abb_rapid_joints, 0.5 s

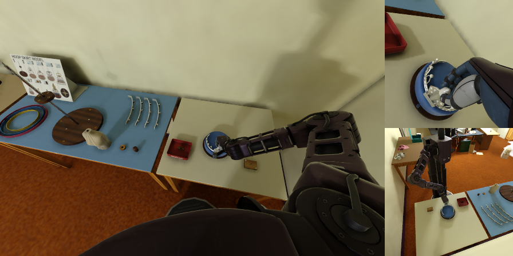R joints 67 55 -124 115 2 -55 109, 399 -206 113, 0 1 -100, 100 -2 0, 7, tips 10 29 104, 20 48 105, 6 50 106, -9 36 47, -18 35 43. Torso joints 795. Base. Head -10 56. Camera 120 -15 754, 55 -9 -83, -17 -99 0
MoveAbsJ [67.2,55.5,-123.9,115.3,1.7,-55.1,108.6], vmax, fine, tool0;
g_MoveTo 7.2;
Set_thumb [10.1,29.2,104.0];
Set_index [19.6,48.3,105.3];
Set_middle [5.7,49.6,105.8];
Set_ring [-8.6,35.7,46.8];
Set_little [-18.1,34.6,42.6];
Set_torso [794.7];
Set_base [0.0,0.0,0.0];
Set_head [-9.9,55.9];

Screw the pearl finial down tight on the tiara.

MoveAbsJ [68.7,42.6,-124.5,113.4,21.8,-82.1,140.0], vmax, fine, tool0;
g_MoveTo 0.0;
Set_thumb [15.1,43.2,98.9];
Set_index [18.7,42.4,103.4];
Set_middle [5.2,42.3,102.6];
Set_ring [-8.9,35.1,47.3];
Set_little [-17.6,33.9,43.3];
Set_head [-9.9,55.8];
